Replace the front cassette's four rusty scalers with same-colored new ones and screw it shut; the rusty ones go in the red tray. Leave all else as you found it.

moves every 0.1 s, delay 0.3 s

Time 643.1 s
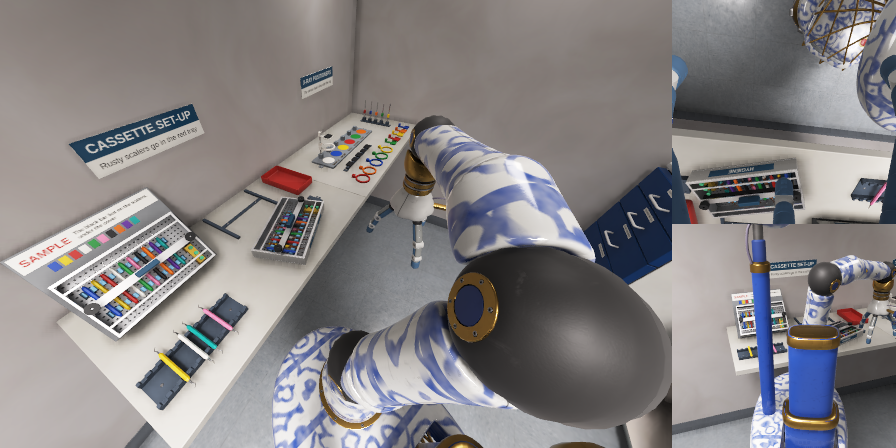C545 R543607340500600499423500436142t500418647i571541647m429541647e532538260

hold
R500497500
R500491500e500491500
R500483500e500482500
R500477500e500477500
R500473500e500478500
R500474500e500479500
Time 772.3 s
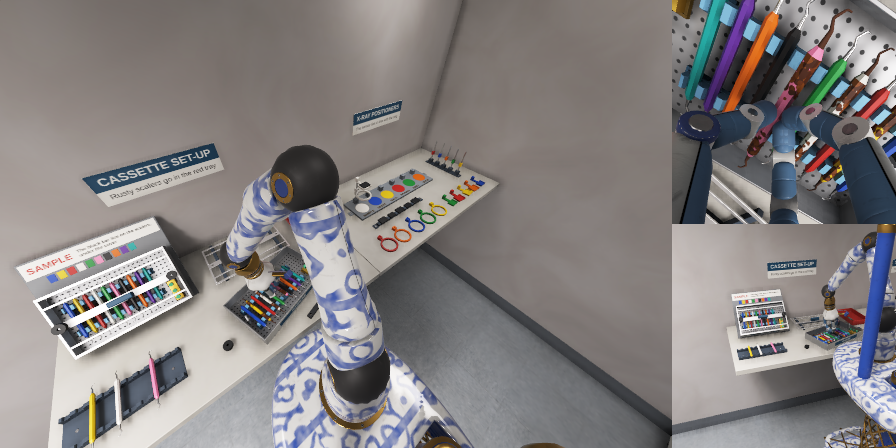C545 R449670342512597519447523418004t500485646i505504645m493504646e491547314

R514497551497506503500
R517499559497506504500
R519500562497506504500
R518500563497507503500
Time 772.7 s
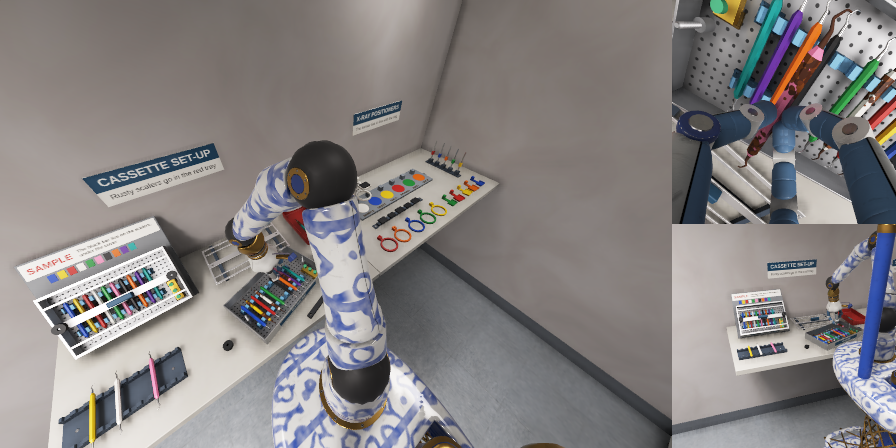C545 R452662353511598516443520420004t500485646i505504645m493504646e497545313

R518500563497507503500
R518501563498507503500
R519501563498507503500
R517500563498507503500
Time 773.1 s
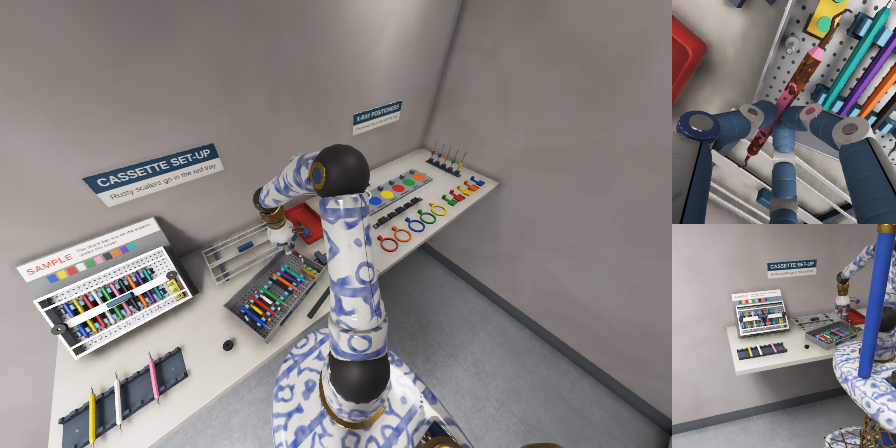C545 R459662379507599510434512425004t500485646i505504645m493504646e503552325

R517500562497507503500
R516501560497506503500
R514501553498505502500
R511503542499505501500
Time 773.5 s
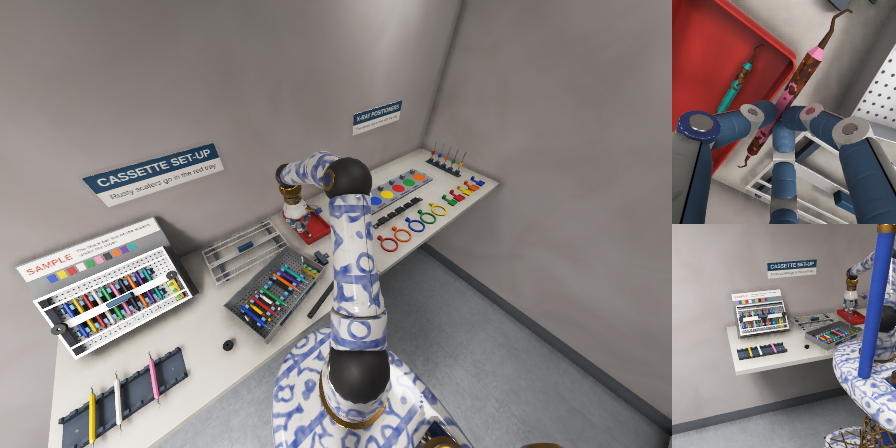C545 R467662405503600504427505432004t500485646i505504645m493504646e507565339

R507508527500503501500
R503513515
R501509506501501500500
hold
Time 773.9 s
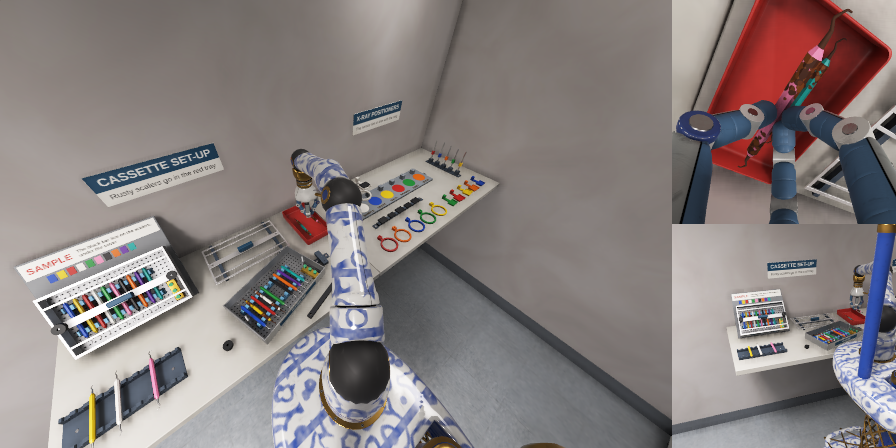C545 R473663425500600499422500438004t500485646i505504645m493504646e505585351

hold
R500500500
hold
R500505499
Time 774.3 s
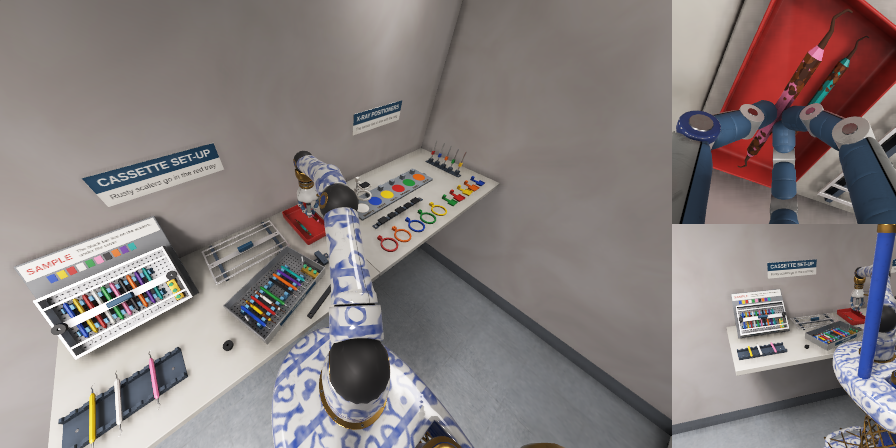C545 R473666427500600500421500439004t500485646i505504645m493504646e503591353

R500513498
R500520499
R500524500
R499521500
R500515499
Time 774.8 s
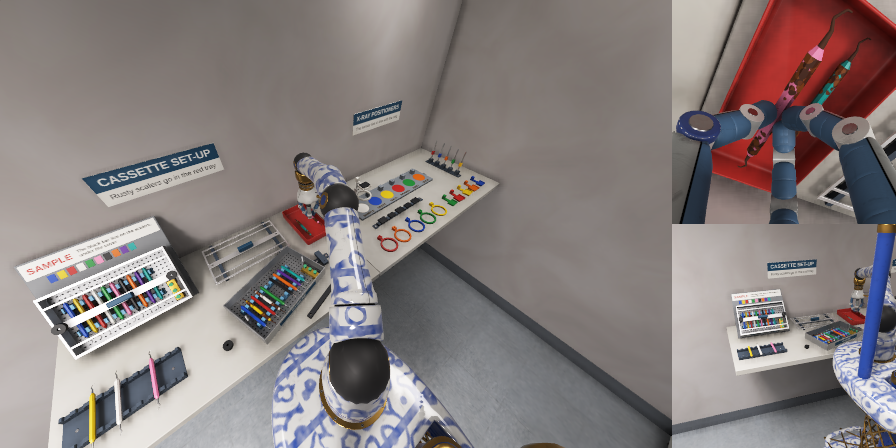C545 R473669427500600500421500439004t500485646i505504645m493504646e503591353

R500509499
R500506500
R500504500i496497498m505497497
R500502500t500501499i502500499m500500498
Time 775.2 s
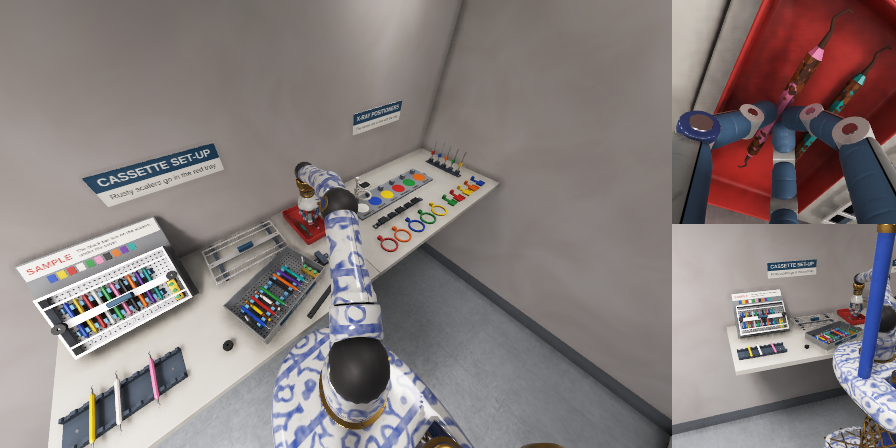C545 R473677427500600500421500439004t500485646i505504645m493504646e503595354

Rt500499500i507504501m494504500
Rt500497501i509505501m492505501
Rt500497501
hold
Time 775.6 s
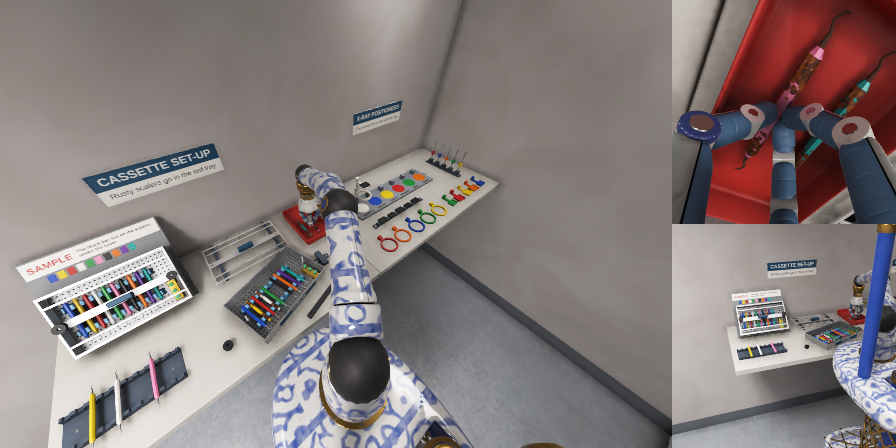C545 R473679427500600500421500439004t500486646i506504645m493504646e503595354

hold
hold
R500488500
R499475499
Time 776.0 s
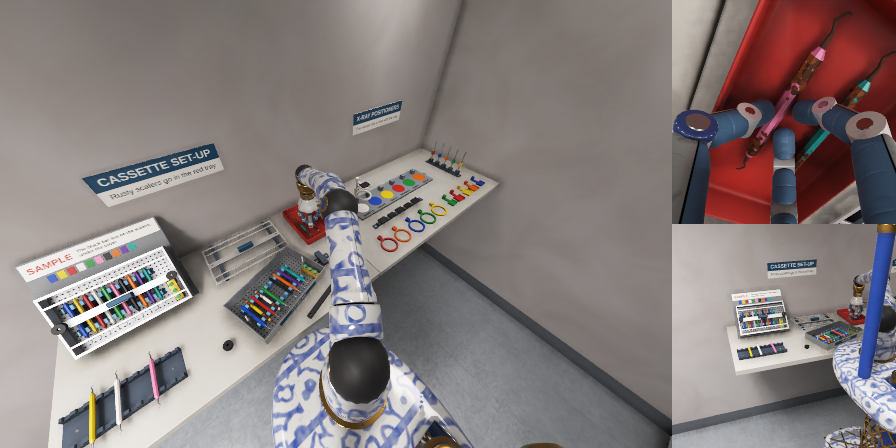C545 R473679427500600500421500439018t500483647i515509646m485508647e503595354

R496464494e504481494
R491463486
R483472472
R474484458
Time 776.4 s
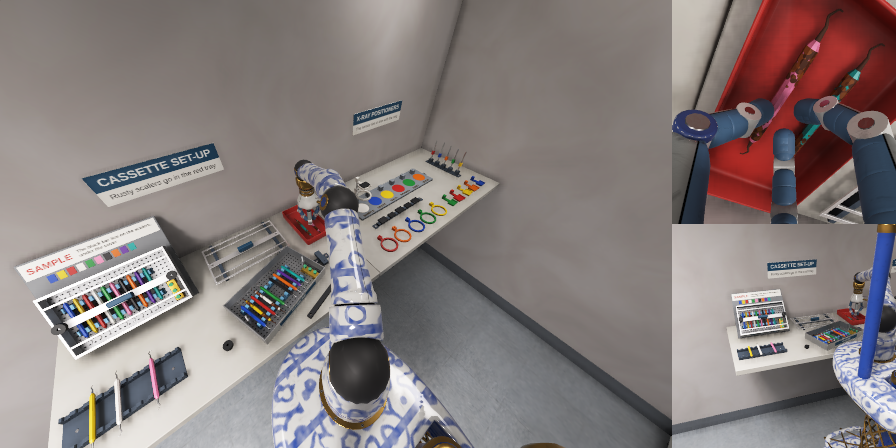C545 R473673426500600500421500439019t500482647i515509646m485509647e503593354

R468493450499500500500
R466497447
R465500445
R465500445
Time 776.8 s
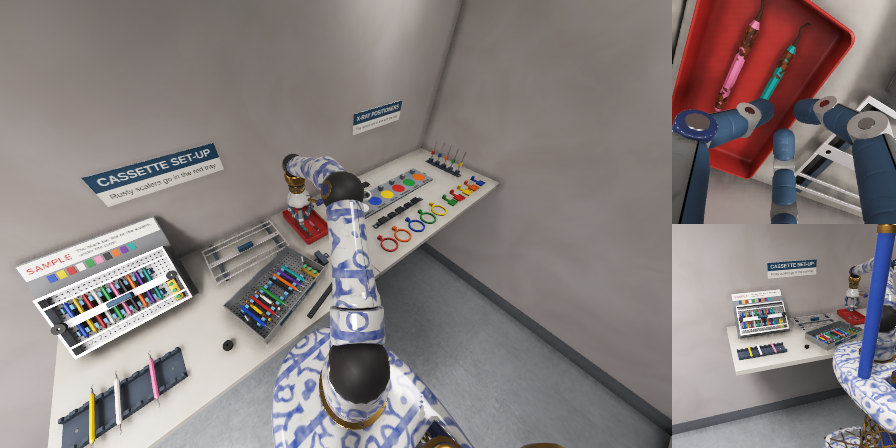C545 R464662413500600501421501439019t500482647i515509646m485509647e505578348

R465500445
R465499445
R465499445e486485483
R465500446
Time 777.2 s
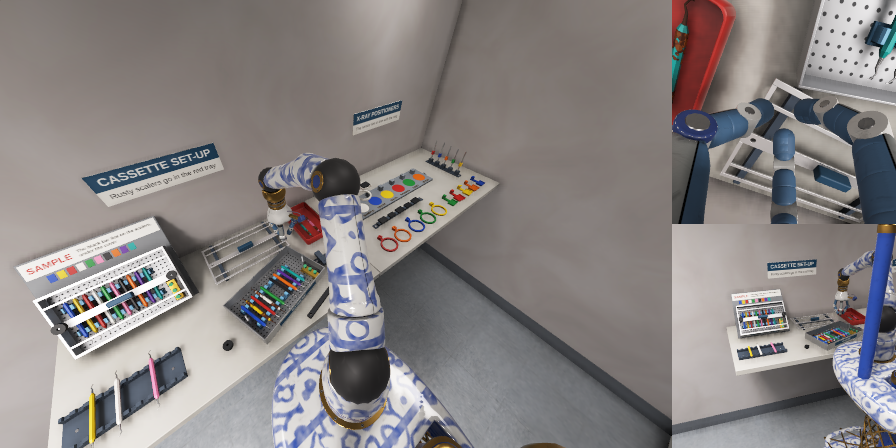C545 R450662391500600501421501439019t500482647i515509646m485509647e501566339

R465500446
R466500446
R466499446
R465499446
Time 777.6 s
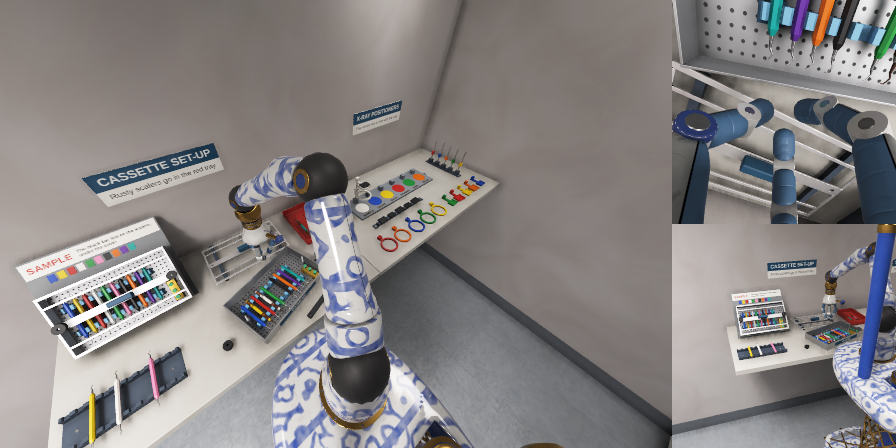C545 R435662368500600501421501439019t500482647i515509646m485509647e495559331

R465500445
R465500445
R466500445
R466500446
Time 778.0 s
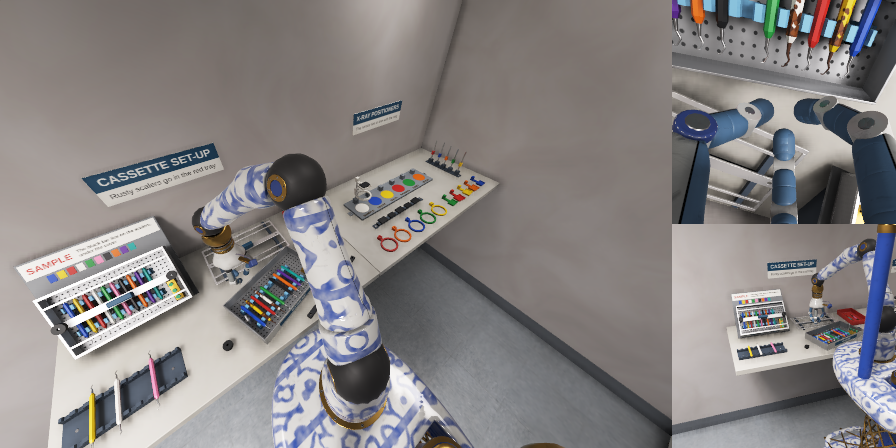C545 R421662345501600501421501439019t500482647i515509646m485509647e486555323

R465500446
R465500446
R466500446
R466500446e473511484
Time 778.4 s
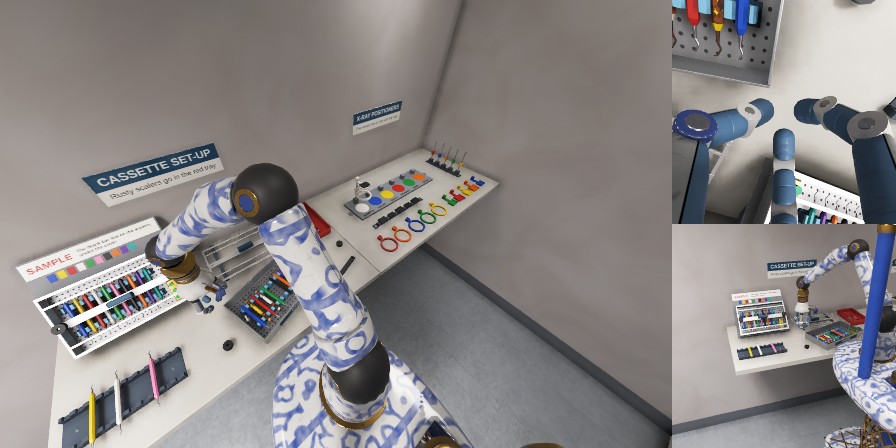C545 R406662322501600501421501438019t500482647i515509646m485509647e475555315

R466500446
R467500448
R471500454
R477503463
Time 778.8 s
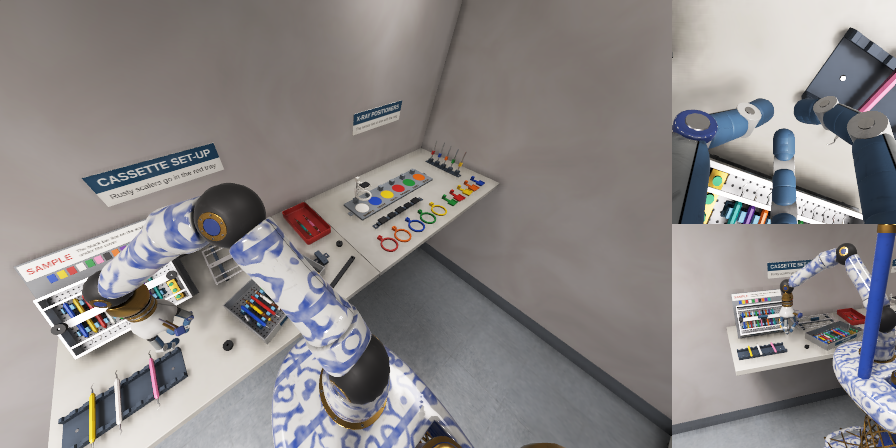C545 R392662299501600501421501439019t500482647i515509646m485509647e463559308

R486509477
R493513488
R497510496
hold
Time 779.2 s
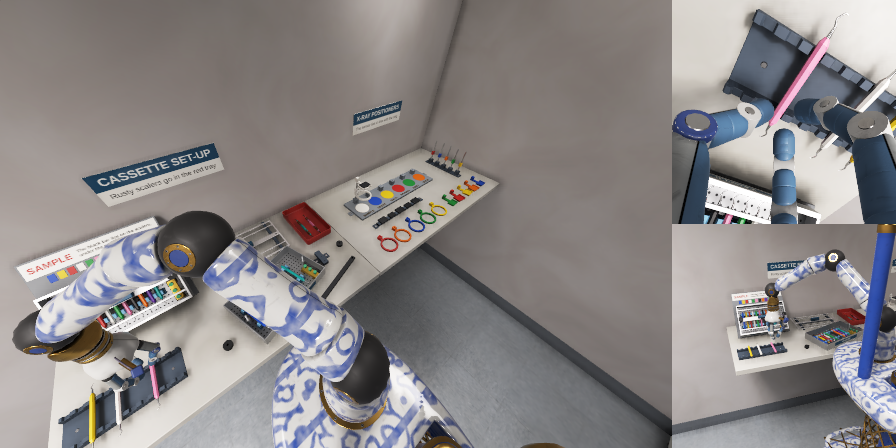C545 R380663282501600501421501438019t500482647i515509646m485509647e452565300

hold
hold
R501508500
R501516500
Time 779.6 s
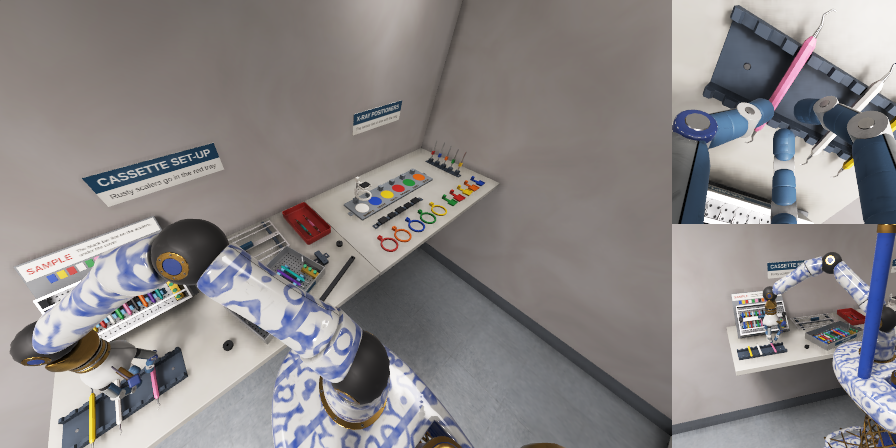C545 R379667280500600500421501439019t500482647i515509646m485509647e449567298

R500518500
R500513500
R500511500
R500510500
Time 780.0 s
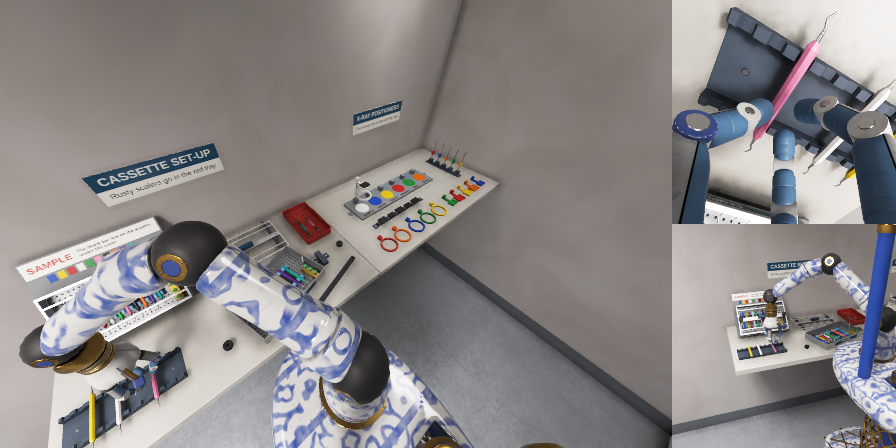C545 R379671280500600500421500438019t500482647i515509646m485509647e448569298

R500509500
R501508500
R501506500
hold
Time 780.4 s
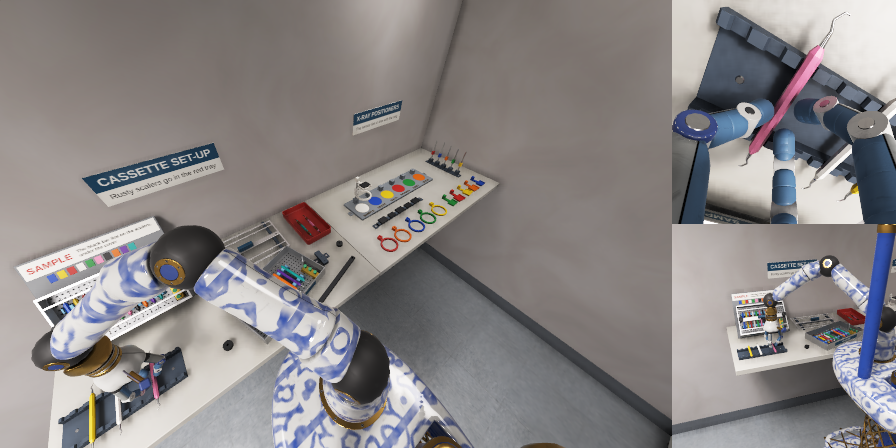C545 R379676280500600500421500439019t500482647i515509646m485509647e446571298

hold
Rt500503500i498499500m503498500
Rt500505500i496498500m505497500
Rt500505500
Rt500499500i496497500m501499499
